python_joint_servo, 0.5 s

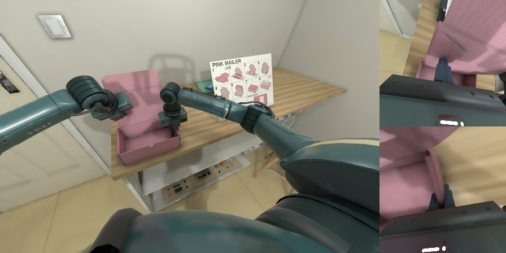R joints 67 31 -66 89 66 -98 53, 519 -148 825, 8 0 -100, -2 -100 0, 9. L joints 83 24 -78 96 -130 76 -104, 588 29 946, 64 -17 -75, -1 -98 21, 0. Torso joints 308. Base. Head -25 42. Camera 105 -36 1242, 67 -31 -67, -42 -91 0
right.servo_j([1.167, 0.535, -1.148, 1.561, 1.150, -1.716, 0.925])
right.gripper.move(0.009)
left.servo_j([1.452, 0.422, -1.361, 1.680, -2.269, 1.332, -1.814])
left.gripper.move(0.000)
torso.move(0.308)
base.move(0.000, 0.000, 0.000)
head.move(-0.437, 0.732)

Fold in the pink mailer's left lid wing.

right.servo_j([1.168, 0.537, -1.150, 1.568, 1.148, -1.712, 0.915])
right.gripper.move(0.000)
left.servo_j([1.406, 0.621, -1.275, 1.851, -2.100, 1.295, -1.834])
